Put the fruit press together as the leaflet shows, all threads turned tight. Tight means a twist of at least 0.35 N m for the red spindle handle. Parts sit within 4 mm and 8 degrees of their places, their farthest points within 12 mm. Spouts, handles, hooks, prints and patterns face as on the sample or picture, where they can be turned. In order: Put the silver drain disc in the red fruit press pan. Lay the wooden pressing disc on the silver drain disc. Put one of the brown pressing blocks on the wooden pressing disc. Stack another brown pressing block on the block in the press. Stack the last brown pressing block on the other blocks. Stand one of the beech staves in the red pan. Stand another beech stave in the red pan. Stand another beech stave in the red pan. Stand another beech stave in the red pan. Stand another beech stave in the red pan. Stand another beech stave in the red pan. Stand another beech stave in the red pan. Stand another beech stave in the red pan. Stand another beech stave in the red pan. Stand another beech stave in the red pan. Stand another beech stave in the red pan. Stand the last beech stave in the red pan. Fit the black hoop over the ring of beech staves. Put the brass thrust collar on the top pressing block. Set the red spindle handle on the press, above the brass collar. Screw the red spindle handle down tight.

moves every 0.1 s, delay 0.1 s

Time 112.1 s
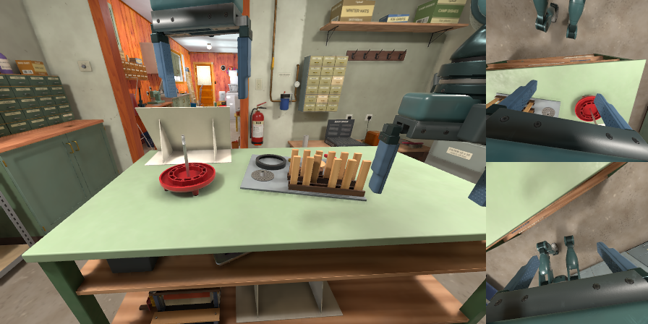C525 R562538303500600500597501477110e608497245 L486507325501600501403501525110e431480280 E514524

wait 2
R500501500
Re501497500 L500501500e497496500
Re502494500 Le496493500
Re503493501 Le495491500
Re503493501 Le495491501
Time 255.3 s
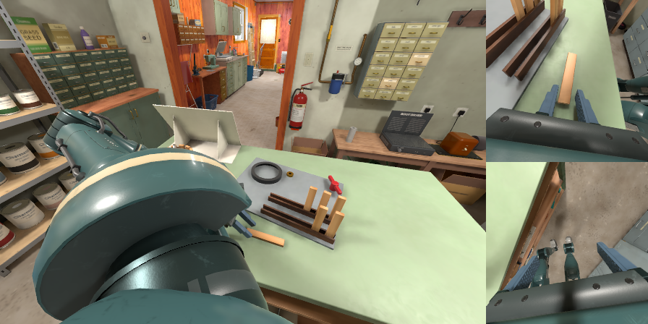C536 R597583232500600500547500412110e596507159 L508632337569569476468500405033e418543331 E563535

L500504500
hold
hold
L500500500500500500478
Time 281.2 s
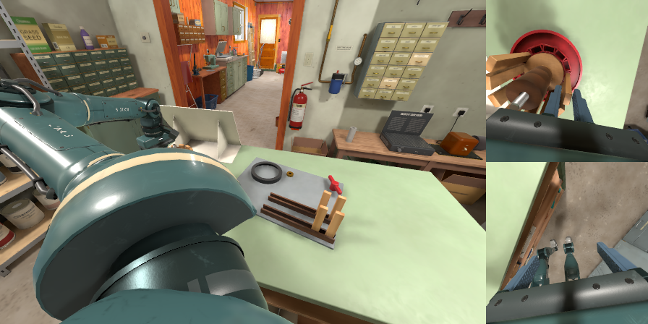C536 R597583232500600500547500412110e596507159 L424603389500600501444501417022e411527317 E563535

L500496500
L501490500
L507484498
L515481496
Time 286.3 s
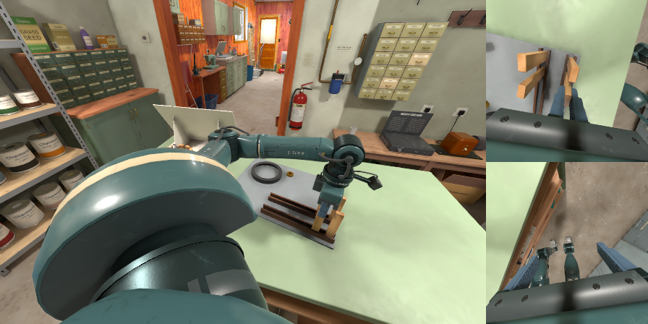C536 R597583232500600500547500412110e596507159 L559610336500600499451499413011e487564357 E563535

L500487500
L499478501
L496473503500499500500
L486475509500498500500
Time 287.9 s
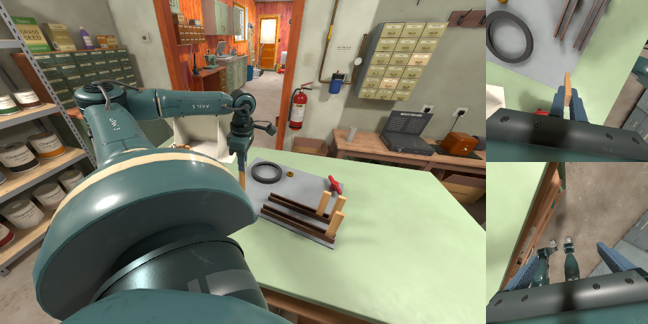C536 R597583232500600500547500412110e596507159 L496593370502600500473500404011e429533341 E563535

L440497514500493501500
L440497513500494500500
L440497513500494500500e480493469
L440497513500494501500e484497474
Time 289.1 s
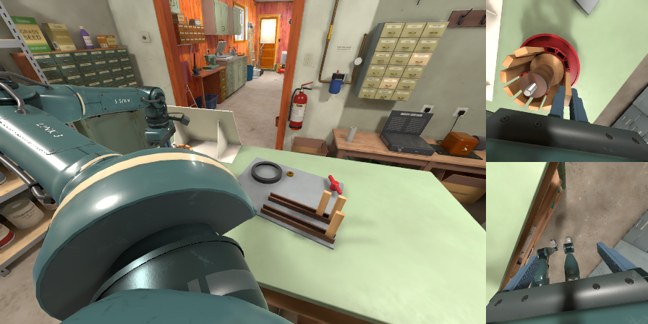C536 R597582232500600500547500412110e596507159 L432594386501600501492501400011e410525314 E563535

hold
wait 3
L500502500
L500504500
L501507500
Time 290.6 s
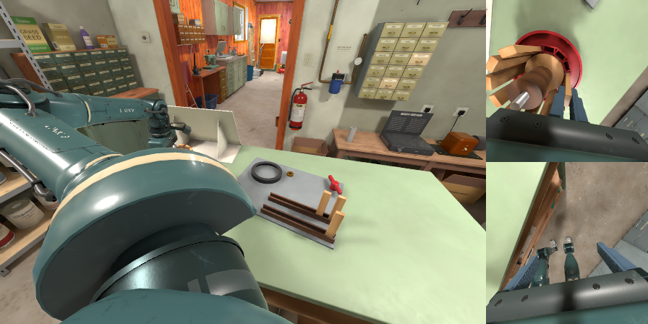C536 R597583232500600500547500412110e595507159 L432603386501600501492501400011e410527316 E563535

hold
hold
L500500500500500500511
hold
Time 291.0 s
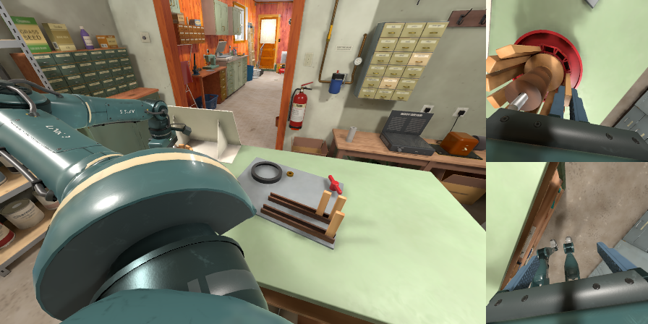C536 R597583232500600500547500412110e595507159 L432603386501600501492501400011e410527316 E563535

hold
hold
hold
hold
L500495500
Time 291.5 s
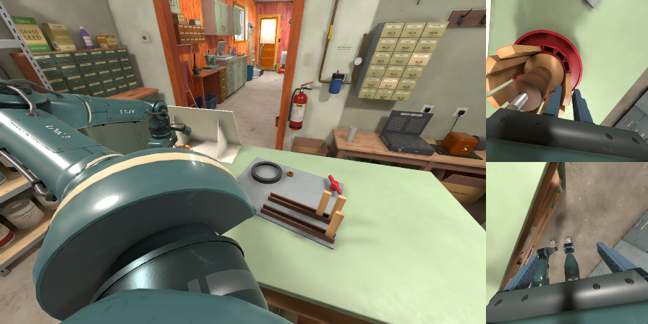C536 R597583232500600500547500412110e595507159 L432603386501600501492501400022e410527316 E563535

L501489500
L506484498
L514481496500501500500
L528485493500503500500e501497501
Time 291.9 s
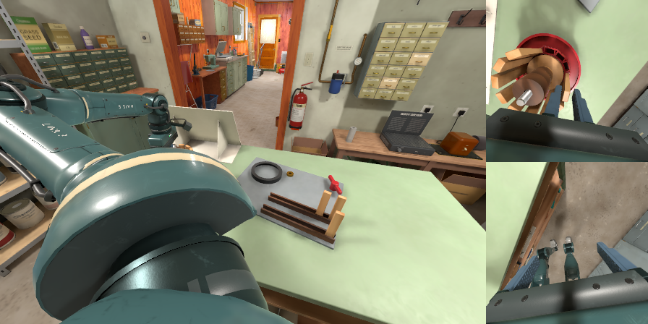C536 R597583232500600500547500412110e596507159 L434598385501600501492501400022e411526315 E563535

L542491489499505500500e503499506
L552497487499506500500e506499511
L556500486500507500508
L558501486500507500500
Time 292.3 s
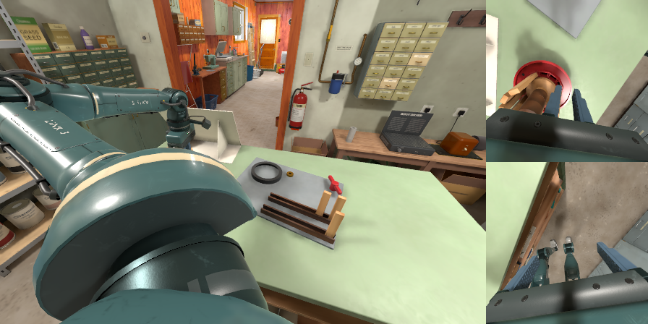C536 R597583232500600500547500412110e596507159 L453595380501600500484500401022e412525318 E563535

L558501485500507500500
L558501485500507500500
L559501485500507499500e520513530
L559501485500507499500e523517532
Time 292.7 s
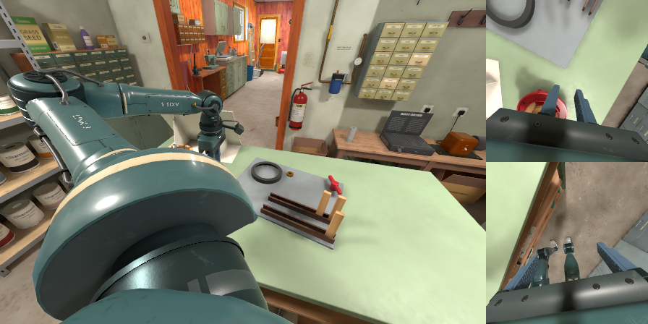C536 R597583232500600500547500412110e596507159 L479595374500600500474501404030e418526328 E563535

L558500485500507500500e529518534
L557501485499506500500e533522534
L558501485499506499500
L558501486500507499500
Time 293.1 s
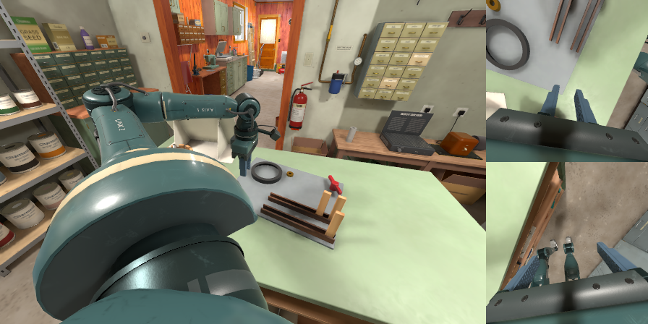C536 R597583232500600500547500412110e595507159 L505595367501600500464500407030e431534343 E563535

L558501486500507500500
L558501485500507500500
L559501485500507500500
L558500485500507500500
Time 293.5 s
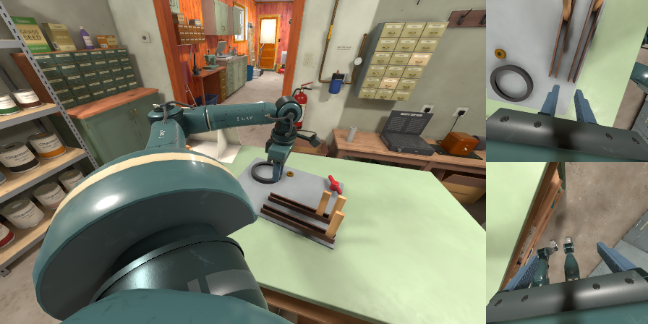C536 R597583232500600500547500412110e595507159 L531595360501600499454500411030e453548356 E563535

L557501485500507499500e559517506
L557502485501507499500e558512501
L554502486501506499500e554508497
L542505488500505500500e542506495
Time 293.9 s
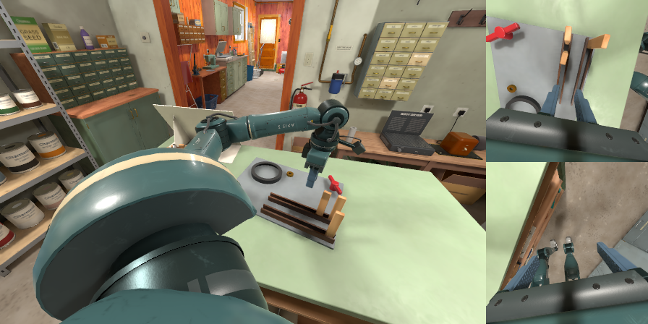C536 R597583232500600500547500412110e595507159 L557596354501600499445500416030e480557359 E563535

L528509492500504500500e527505495
L514509497e512504497
L505507499e502503499
Le498502500
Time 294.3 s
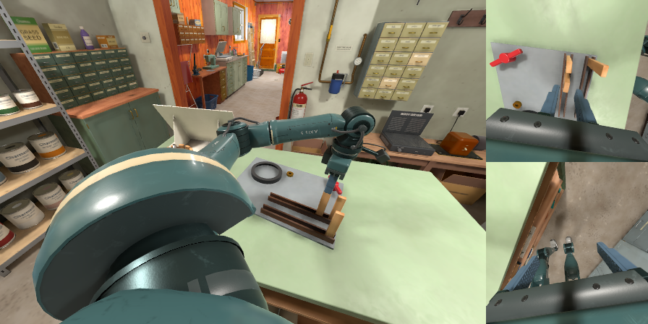C536 R597583232500600500547500412110e595507159 L568599351500600499441500419030e494559357 E563535

hold
hold
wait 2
L500503500500501500489
L500506500500502500500
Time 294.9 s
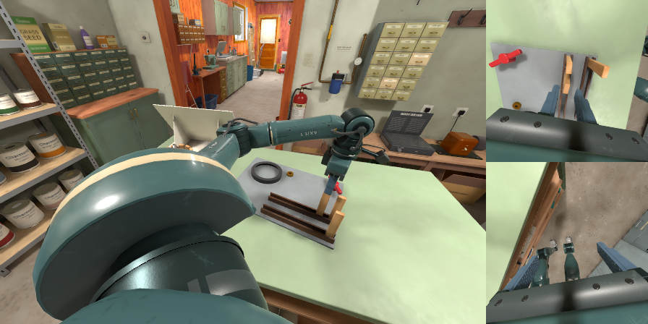C536 R597583232500600500547500412110e595507159 L568600351501600499441500419029e494559357 E563535

L499510501500502500500
L499514501500502500500
L500516501500502500500
L500516500
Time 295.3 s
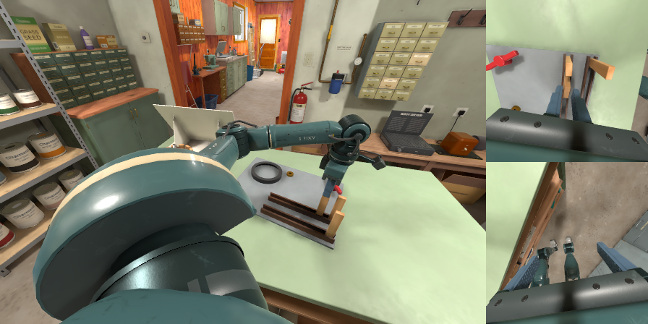C536 R597583232500600500547500412110e595507159 L567605351501600499439500421019e493561357 E563535

L500513499
L500508500
hold
L500501500
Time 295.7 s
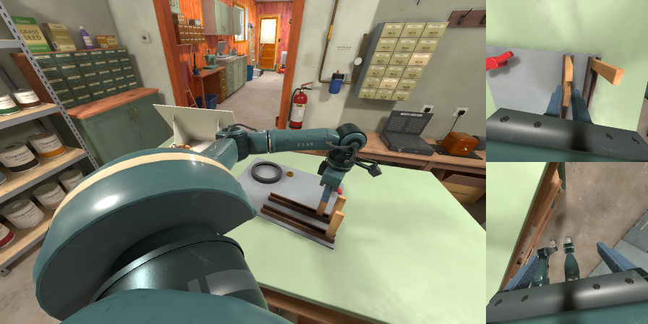C536 R597583232500600500547500412110e595507159 L567610351501600499438500421019e492563357 E563535

L500500500500500500481
hold
hold
hold
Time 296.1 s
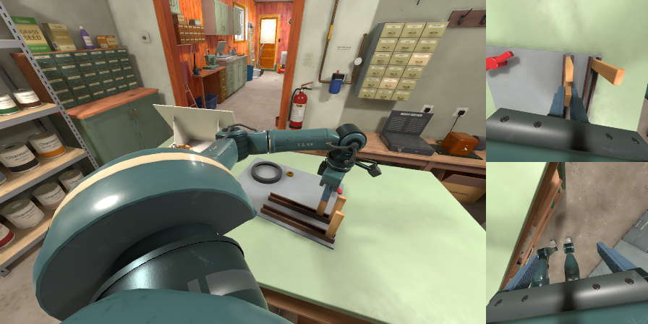C536 R597583232500600500547500412110e595507159 L567610351501600499438500421011e492563356 E563535

hold
hold
L500500500500499500500
L500500500500497500500
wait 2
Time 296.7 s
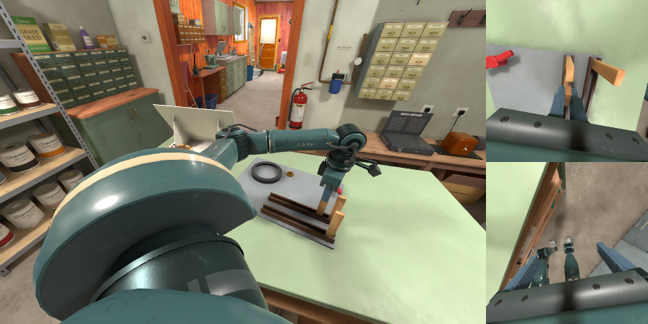C536 R597583232500600500547500412110e595507159 L567610351501600500440500420011e492563357 E563535

L500494500
L500488500
L499479500
L496473501500499500500
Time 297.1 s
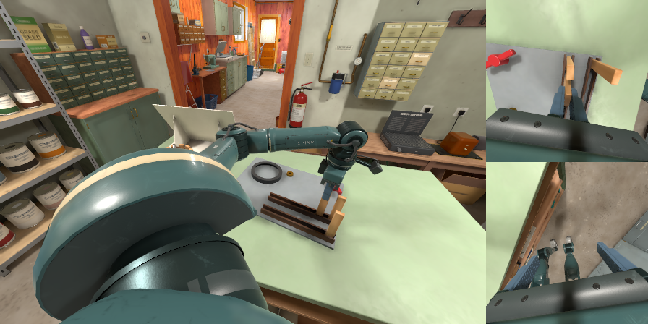C536 R597583232500600500547500412110e595507159 L567607351501600499441500419011e493562357 E563535

L486474504500496500500
L473480508500493500500
L459487512500489500500
L448494514500486500500
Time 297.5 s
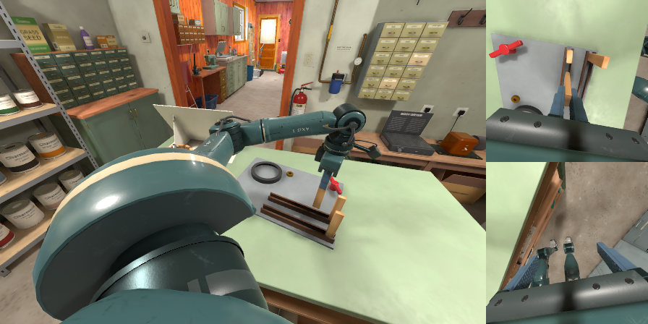C536 R597583232500600500547500412110e595507159 L561596353501600500446501416011e487558358 E563535

L443497515499486500500
L442497516499486501500
L443497516500485501500
L442497516500485500500
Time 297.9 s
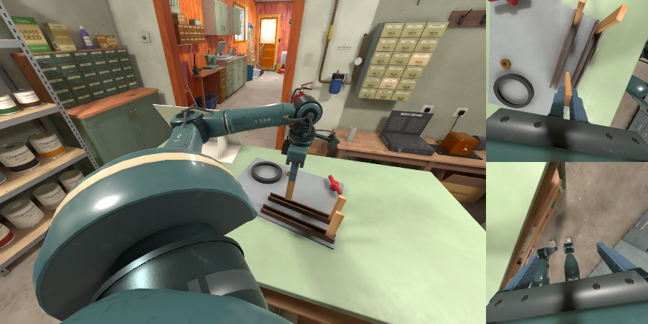C536 R597583232500600500547500412110e596507159 L537594360501600500465500406011e462551358 E563535

L442497516499485500500
L442497517500485501500
L443497517500485501500
L442497516500485500500
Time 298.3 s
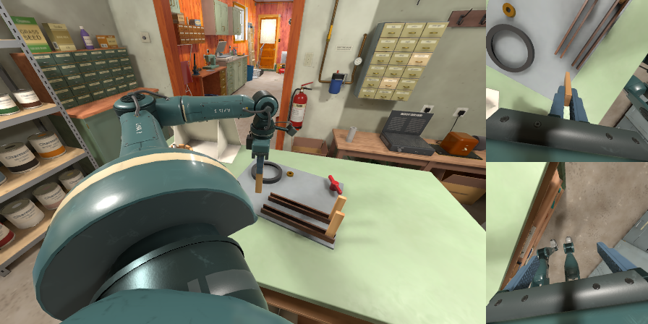C536 R597583232500600500547500412110e596507159 L511593367501600500488500401011e438538348 E563535

L442496517500485500500e466479467
L442497517500485501500
L443497516500485500500
L442497516500485500500
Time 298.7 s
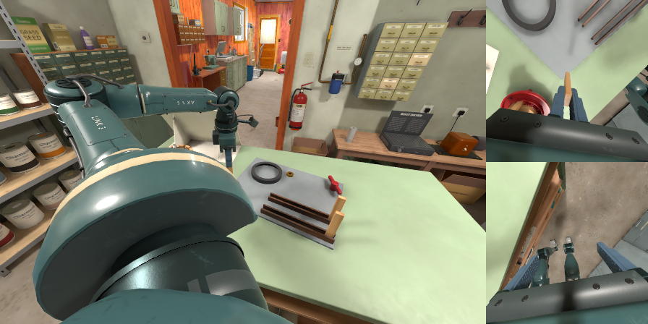C536 R598583232500600500547500412110e596507159 L485592375501600500511500401011e422528334 E563535

L441497516500485501500
L443498516500486501500e487497479
L446499516500488501500
L451502514500490500500
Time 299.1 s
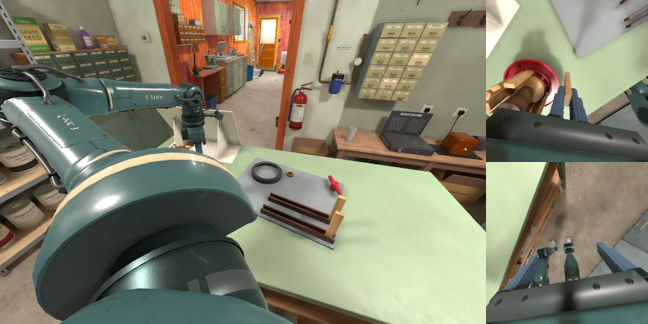C536 R597583232500600500547500412110e596507159 L459591382501600500533500406011e415524322 E563535

L461507511501493500500
L472510508501497501500
L484508505500499501500
L493506502
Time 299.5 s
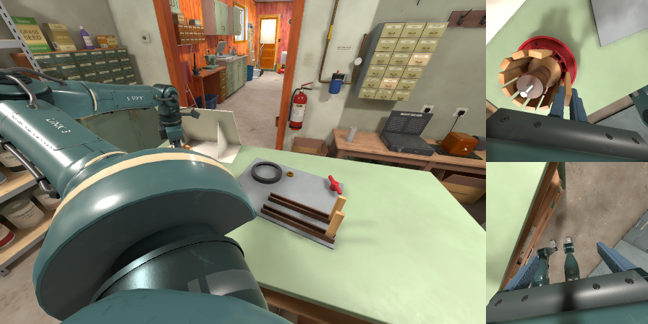C536 R597583232500600500547500412110e596507159 L441593387501600501543500410011e412524318 E563535

hold
L500501500
hold
hold
hold
